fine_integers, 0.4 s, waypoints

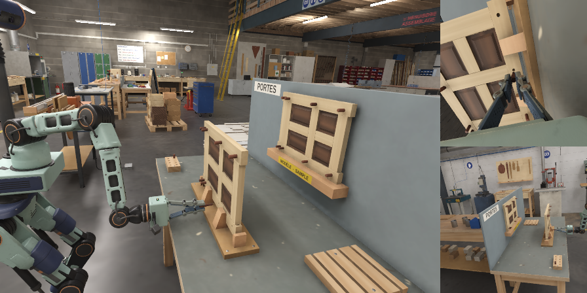R 659 -331 64, 100 0 1, 1 0 -100, 12. Base. Camera 463 -1147 564, 30 91 -30, 95 -30 4
65949,-33150,6432,-12093,12009,-12116,1154,0,0,0

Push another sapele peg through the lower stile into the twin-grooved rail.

67598,-33175,6332,-12125,12086,-12050,0,-5,0,0
